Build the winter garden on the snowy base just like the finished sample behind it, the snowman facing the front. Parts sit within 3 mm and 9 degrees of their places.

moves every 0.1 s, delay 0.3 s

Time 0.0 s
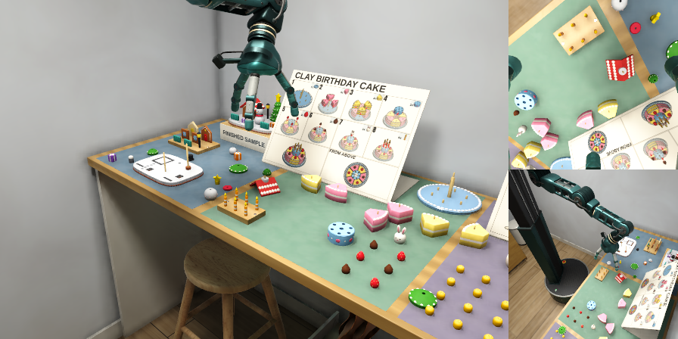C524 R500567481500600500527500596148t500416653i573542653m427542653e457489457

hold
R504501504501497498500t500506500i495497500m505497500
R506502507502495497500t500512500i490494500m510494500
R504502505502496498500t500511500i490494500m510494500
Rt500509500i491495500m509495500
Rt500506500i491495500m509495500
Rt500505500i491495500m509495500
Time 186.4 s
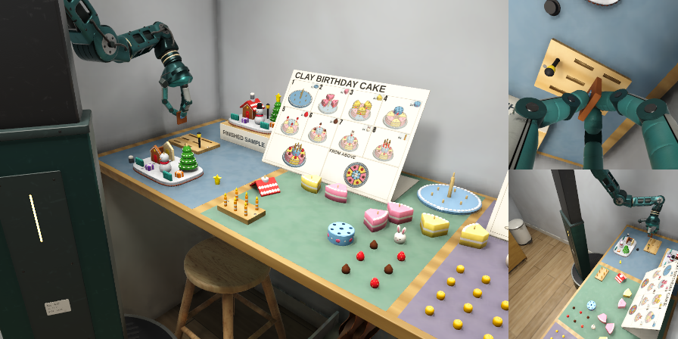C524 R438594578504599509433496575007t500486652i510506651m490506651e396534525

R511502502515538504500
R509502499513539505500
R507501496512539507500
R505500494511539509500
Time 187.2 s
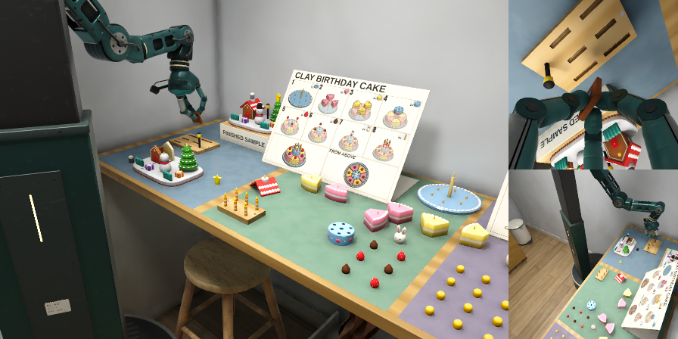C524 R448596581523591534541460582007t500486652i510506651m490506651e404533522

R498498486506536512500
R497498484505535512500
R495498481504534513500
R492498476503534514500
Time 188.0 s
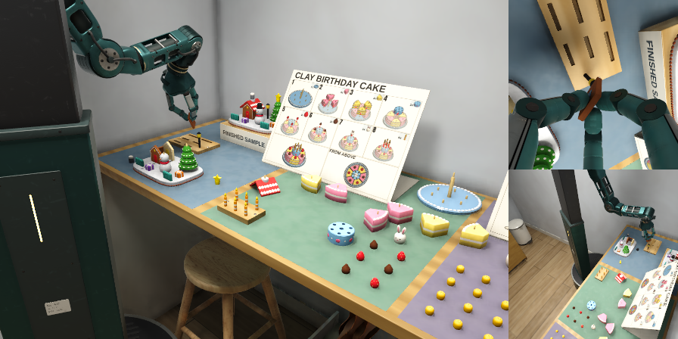C524 R446594567522595523597479491007t500486652i510506651m490506651e403541506

R478506457492523512500
R482509467492515509500
R488512481494507506500
R494511491497503503500
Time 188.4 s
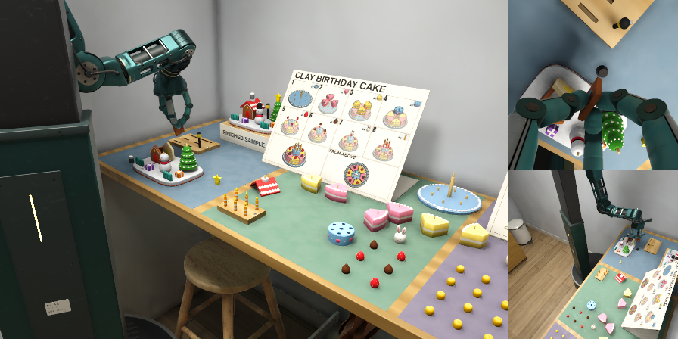C524 R437595546507599507580499440007t500486652i510506651m490506651e393547492

hold
R500501500499500500500
R500500500
hold
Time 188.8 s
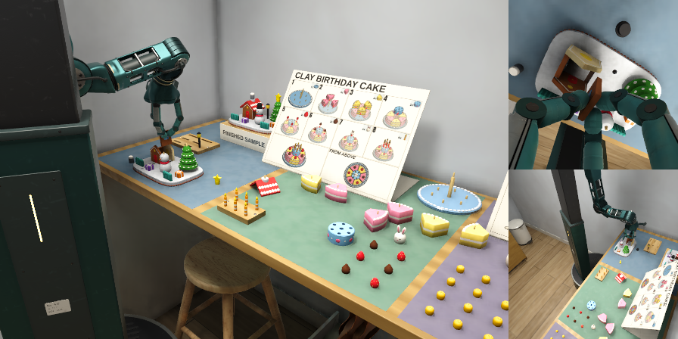C524 R432599538500600500573500432007t500486652i510506651m490506651e390548489

R500501500501500501500
R500504500503500503500
R501505499504499504500
R501505499503499504500
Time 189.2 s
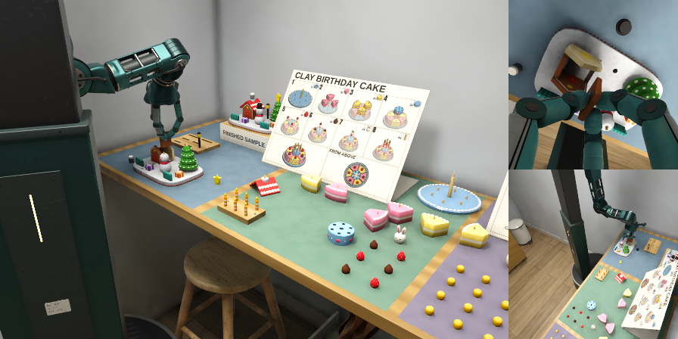C524 R432599538500600500573500432007t500486652i510506651m490506651e390548490

R501505499502500503500
R500507500501500502500
R500508500
R500509500
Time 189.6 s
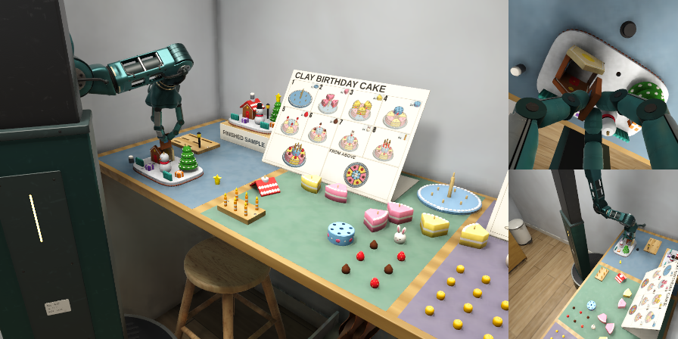C524 R432601538495600504574507433007t500486652i510506651m490506651e392548489

R500514500
R500519500
R500519500
R500515500
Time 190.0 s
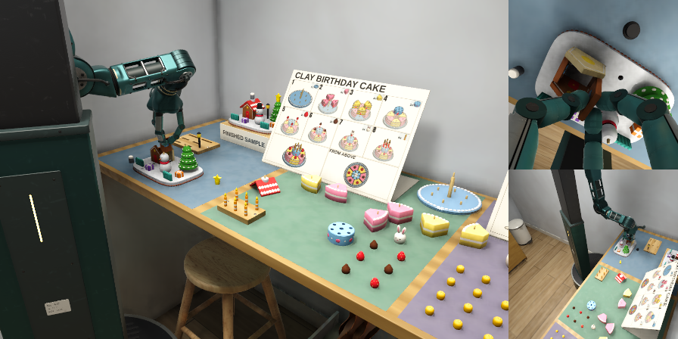C524 R432605538493600505573508433007t500486652i510506651m490506651e392548490

R500510500
R500508500
R500506499
hold
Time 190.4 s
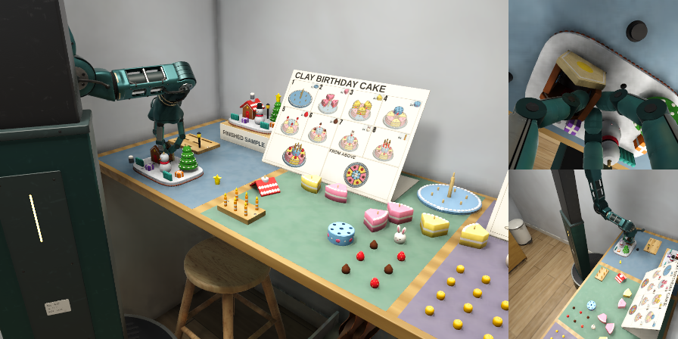C524 R432612538493600505573508433007t500486652i510506651m490506651e393548490

R500500500
hold
hold
Rt500503499i498499499m502499499
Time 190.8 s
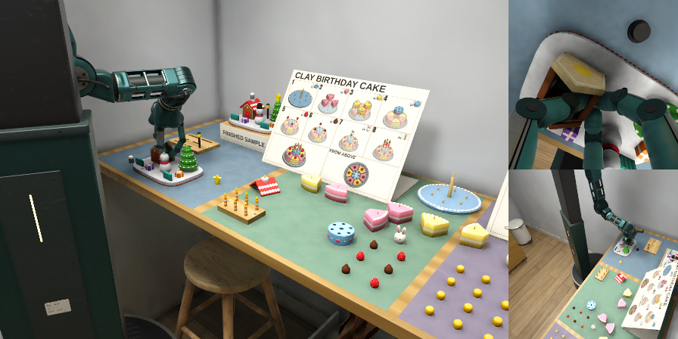C524 R432615538493600505573508433007t500486652i510506651m490505651e393548490

Rt500499500i499500500m501500500
Ri501501500m499501500
Rt500499500i502501500m498501500
Rt500499500i502501500m497501500
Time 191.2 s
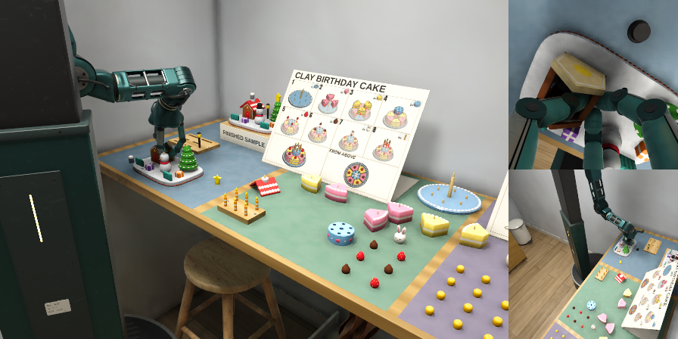C524 R432615538493600505573508433008t500486653i510506651m490506651e393548490

Rt500498499i503502500m497502500
Rt500497499
hold
Rt500499500i502501501m498501501
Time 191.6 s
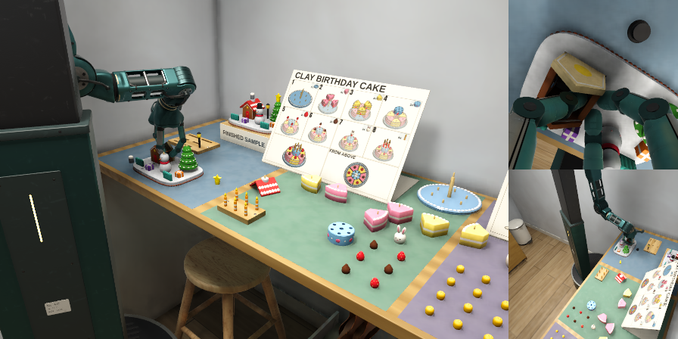C524 R432615538493600505573508433012t500483653i512507651m488507651e393548490

Ri502501501m498501501
Ri502501501m498501501
Rm498501501
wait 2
R500491500t500498500i502501500m498501500
R500481501
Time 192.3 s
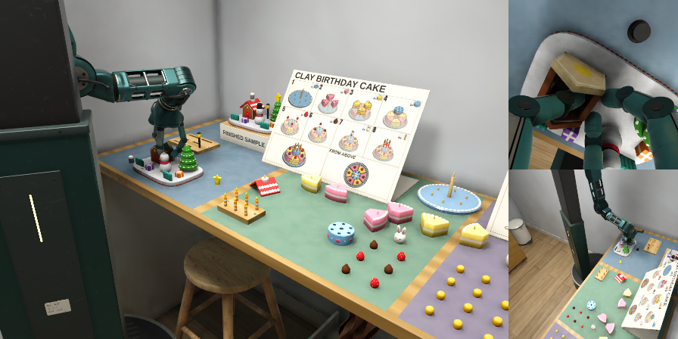C524 R432615538493600505573508433020t500481652i515509652m484509652e393548490

R501472503500502500500t500499500
R504467508499505499500
R513467523498508498500
R522471538497510498500
R529481548497511498500
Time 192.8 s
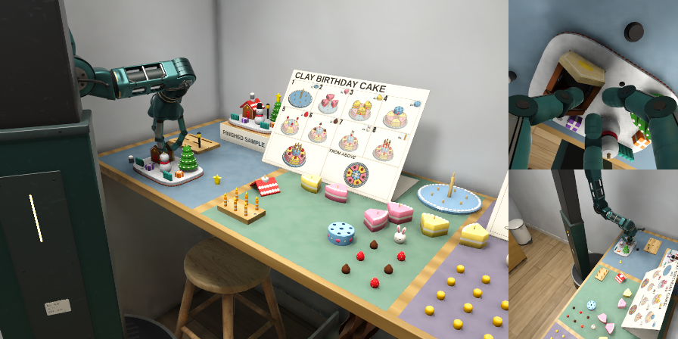C524 R432607539493600505573508432023t500480652i517510652m483510652e392548490

R531492552497511497500
R527498548498510497500
R522500539500507498500
R515504525501504499500
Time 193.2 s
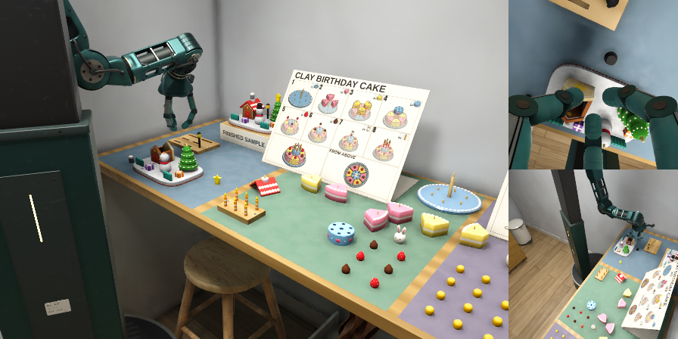C524 R441595553497600502563503422023t500480652i517510652m483510652e401544499

R509506514
R504505506500500499500
hold
hold
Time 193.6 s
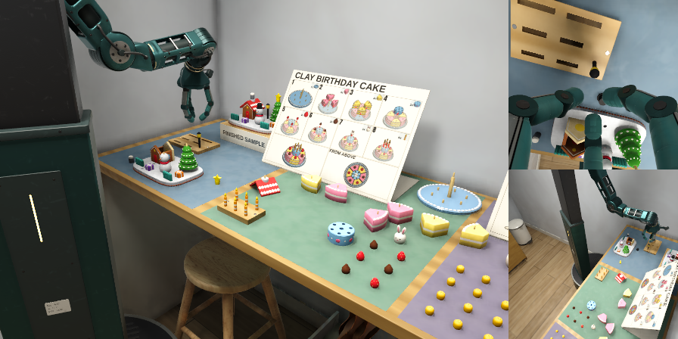C524 R450596570499600500554500416023t500480652i517510652m483510652e411536511

hold
R500510500
R500521500
R500526500501500500500
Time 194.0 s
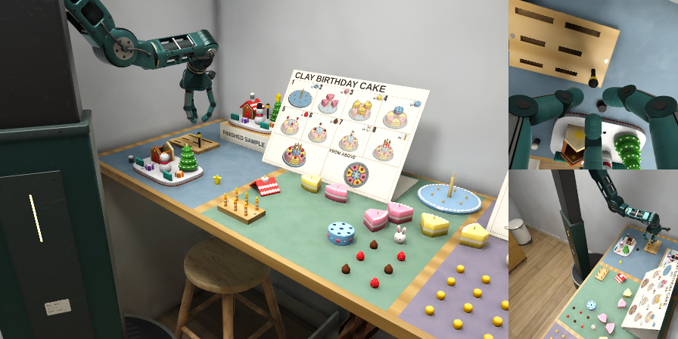C524 R452597572500600499554500416023t500480652i517510652m483510652e412535513

R501526501
R500521500
R500514500
hold
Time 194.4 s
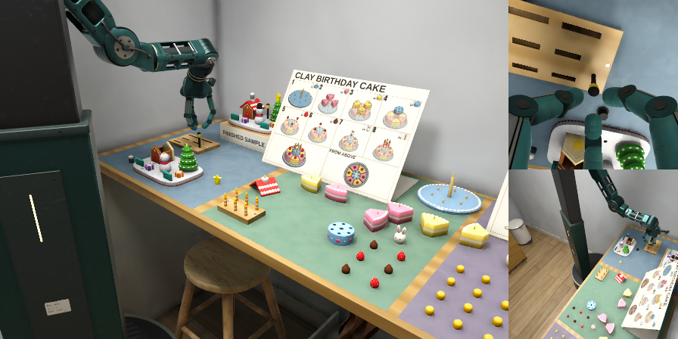C524 R451604571500600500553500415023t500480652i517510652m483510652e413534513

R500502500
R500500500
hold
Rt500502500i498499500m502499500
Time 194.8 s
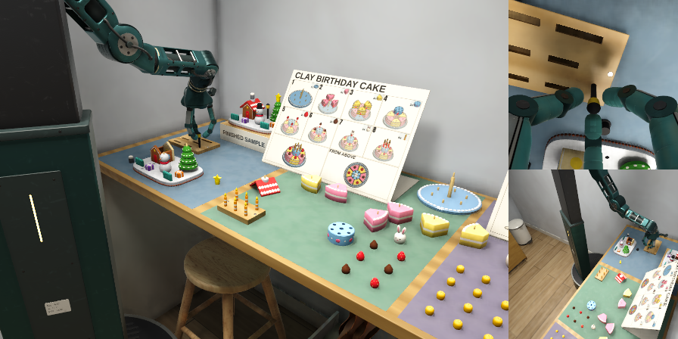C524 R452611572500600500553500415023t500480652i517510652m483510652e414533514

Rt500504500i496498500m504498500
Rt500504500
Rt500504500i496498500m504498500
Rt500504500i496498500m504498500
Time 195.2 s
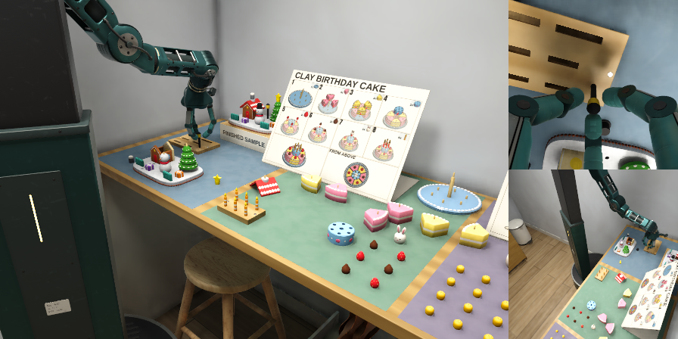C524 R452611572500600500553500415022t500481652i516510652m483510652e414533514

Rt500504500i496498500m504498500
Rt500501500i498499499m502499499
Rt500503498i495497497m505497497
hold
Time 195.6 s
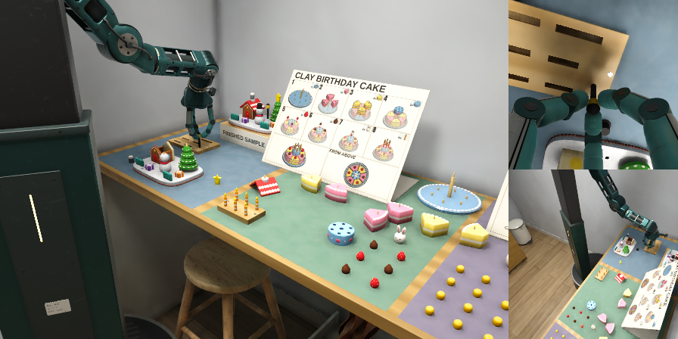C524 R452611572500600500553500415012t500486652i512507653m488507653e414533514

Rt500505498i494497497m506497497
Ri495497498
Rt500504499
hold
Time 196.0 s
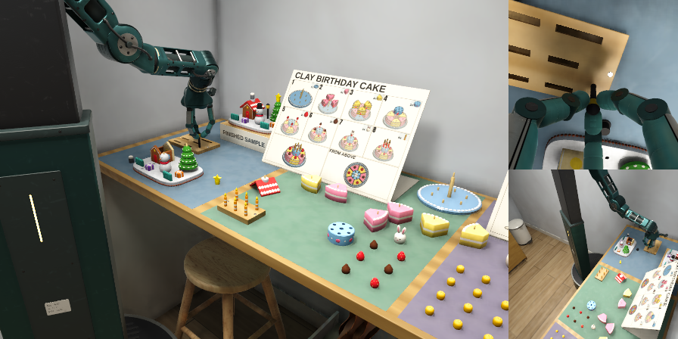C524 R452611572500600500553500415009t500487652i511506652m489507652e414533514

R500498500
R500491500
R499484497
R494482482500504500500
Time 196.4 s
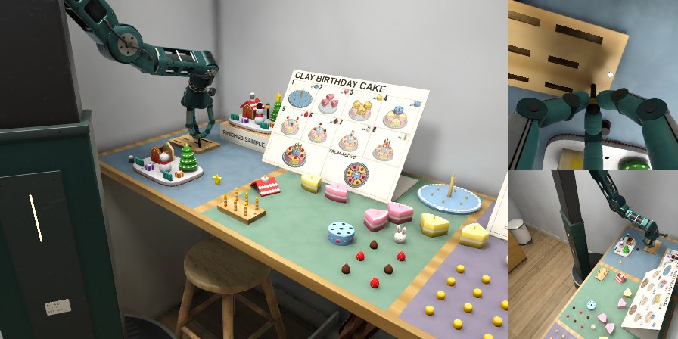C524 R452610572500600500553500415009t500487652i511506652m489506652e414533514

R488485465500508500500
R483492450499512500500
R481497444499514500500
R482500446500513501500
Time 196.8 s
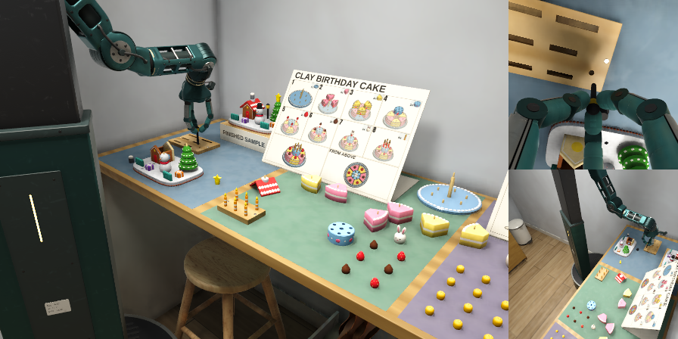C524 R450604567500600501550500413009t500487652i511506652m489506652e411536510

R485501455500510501500
R490505469499507500500
R494508482
R498506492
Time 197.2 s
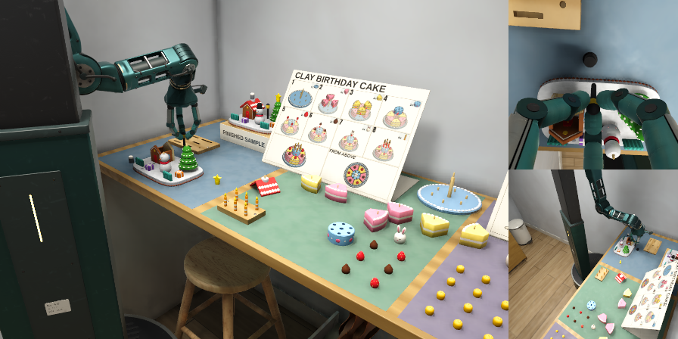C524 R443603545500600501534501406009t500487652i511506652m489506652e395547493

hold
hold
hold
R500505500501500500500
